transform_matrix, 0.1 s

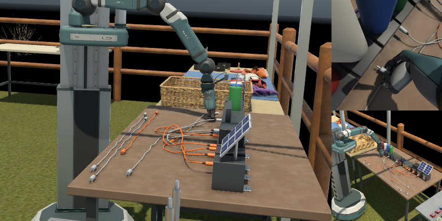R 216 605 22, -53 30 -79, 76 -22 -60, 0, tips 17 36 105, 19 57 107, 7 44 63. Base. Camera 2352 84 498, -97 13 -21, 13 99 4
matrix: 0.360 0.765 -0.534 0.216 0.926 -0.224 0.303 0.605 0.112 -0.604 -0.789 0.022; gripper: 0.000; thumb: 0.017 0.036 0.105; index: 0.019 0.057 0.107; middle: 0.007 0.044 0.063
base: 0.000 0.000 0.000

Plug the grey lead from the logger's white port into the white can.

matrix: 0.369 0.754 -0.544 0.218 0.928 -0.263 0.265 0.607 0.056 -0.602 -0.796 0.024; thumb: 0.021 0.056 0.093; index: 0.023 0.037 0.093; middle: 0.007 0.045 0.063
